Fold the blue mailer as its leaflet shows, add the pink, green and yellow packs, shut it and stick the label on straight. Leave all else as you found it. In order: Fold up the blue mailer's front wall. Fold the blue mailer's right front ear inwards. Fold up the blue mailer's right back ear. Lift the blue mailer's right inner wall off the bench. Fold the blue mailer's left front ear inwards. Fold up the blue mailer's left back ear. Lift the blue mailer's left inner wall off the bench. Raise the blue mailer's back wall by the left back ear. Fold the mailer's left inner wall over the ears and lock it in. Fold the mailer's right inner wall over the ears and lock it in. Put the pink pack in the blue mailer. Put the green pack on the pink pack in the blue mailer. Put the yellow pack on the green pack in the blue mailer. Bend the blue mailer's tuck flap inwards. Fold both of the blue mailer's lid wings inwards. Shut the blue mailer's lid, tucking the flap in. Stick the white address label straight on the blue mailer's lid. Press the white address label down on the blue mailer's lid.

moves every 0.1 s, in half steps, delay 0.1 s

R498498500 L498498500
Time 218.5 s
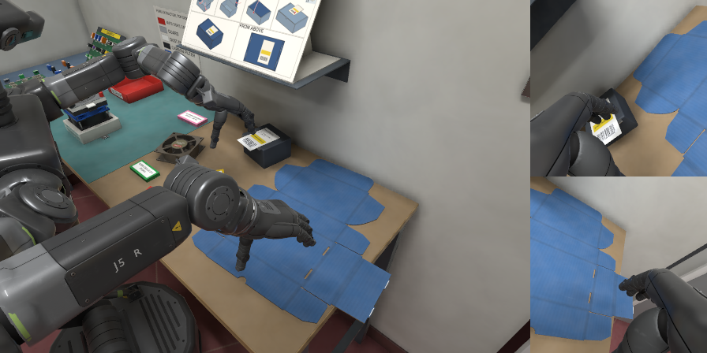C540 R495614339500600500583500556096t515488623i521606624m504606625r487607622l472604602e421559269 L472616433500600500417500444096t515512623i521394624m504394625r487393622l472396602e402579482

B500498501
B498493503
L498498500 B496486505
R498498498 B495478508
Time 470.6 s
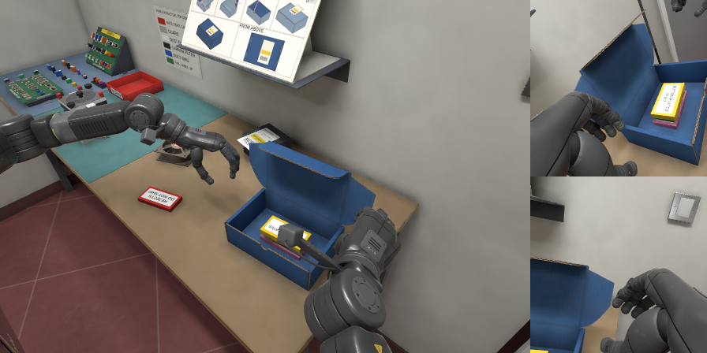C540 R532612346496576565572457555040t515520624i521574626m504574625r487575622l472577609e517591222 L466624403526594480404523482040t515481624i521426625m504426626r488425622l473423609e353596407

R534494494497498527500 L498486530473468497500e488494499
R534496500499498526500 L499486528475468495500
R535498508501498526500 L501486528477466493500
R536500516503500524500 L503488526477466491500
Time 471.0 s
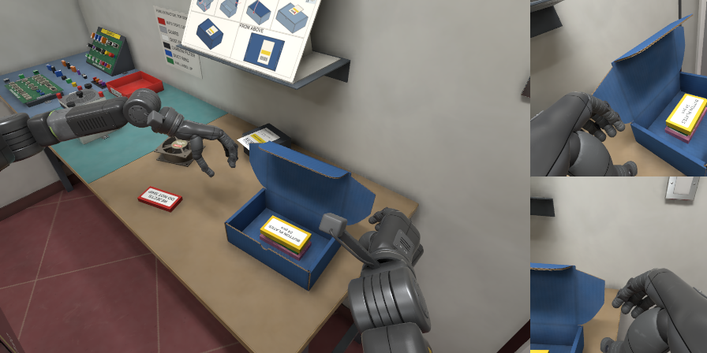C540 R538612345482575564577470557040t515520624i521574626m504574625r487575622l472577609e517587222 L466621408533589469411519459040t515481624i521426625m504426626r488425622l473423609e351595407

R537500522503502524500e514498535 L505490526477466489500
R537504528503502524500 L507490525479466488500
R538504536505504526500 L507492523478466486500
R539506542507504525500 L509490525480466486500
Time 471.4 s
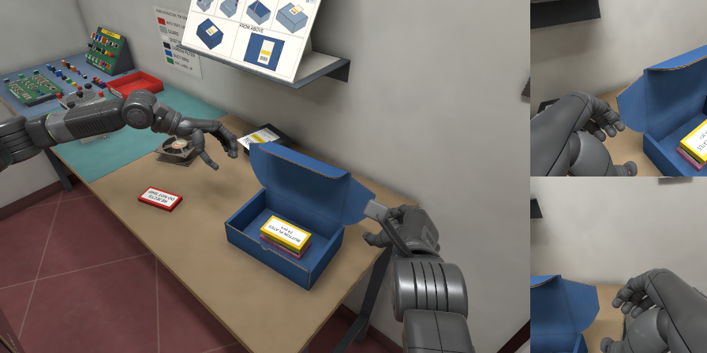C540 R545612349470570565581483556040t515520624i521574626m504574625r487575622l472577609e519587228 L467619413546582465424516437040t515481624i521426625m504426626r488425622l473423609e349597406

R540506546509506523500 L509492523480466486500
R540508546507506523500 L509492521480466486500
R539508544507506523500 L510490521478466484500
R530506535506504519500 L510492521478466486500
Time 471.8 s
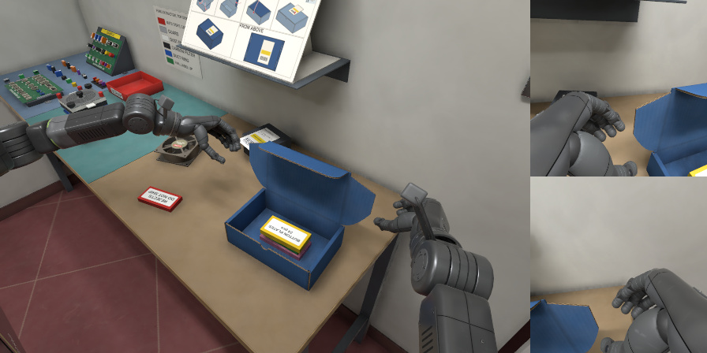C540 R553614358461561569584494553040t515520624i521574626m504574625r487575622l472577609e521591239 L470617418561572467442513420040t515481624i521426625m504426626r488425622l473423609e349601405

R516502518 L511492523480466486500
L509492523480466486500e513522492
L509492521480466486500e517522492
L508492515484472488500
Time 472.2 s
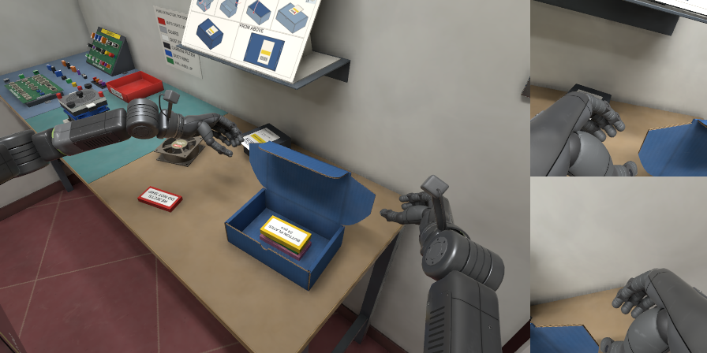C540 R557615363457556571586500552040t515520624i521574626m504574625r487575622l472577609e522593245 L473616423574562473462505408040t515481624i521426625m504426626r488425622l473423609e351605404

L505498507
hold
R498496500
L496498498498500500500
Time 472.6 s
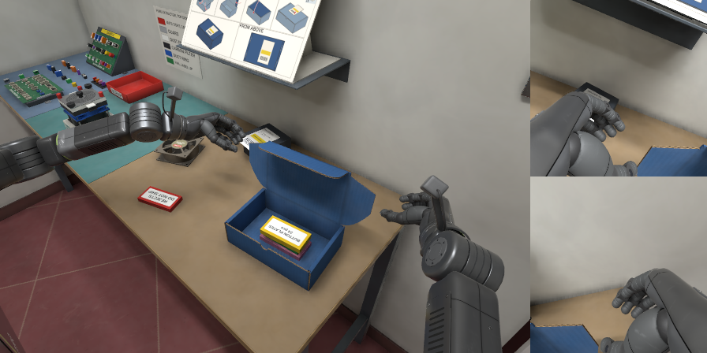C540 R557615363457556571586500552040t515520624i521574626m504574625r487575622l472577609e522593245 L475615425580556479474501403040t515481624i521426625m504426626r488425622l473423609e353608403

hold
L498496500500500500500
hold
Re498510504 L498498500
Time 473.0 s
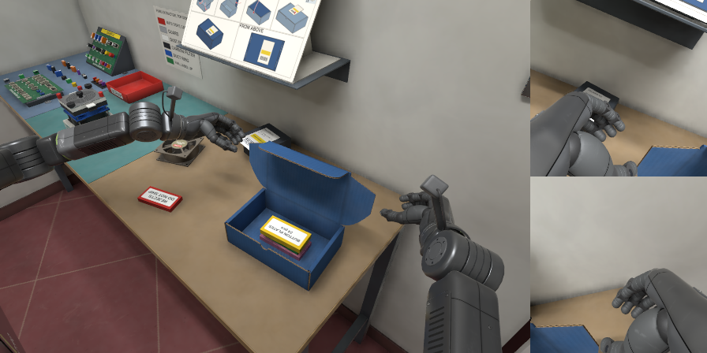C540 R557615363457556571586500552040t515520624i521574626m504574625r487575622l472577609e522593245 L474615425580556478474500403040t515481624i521426625m504426626r488425622l473423609e353608403

Re497520506
Re493534509
Re491538511 L498498498
Re491538513
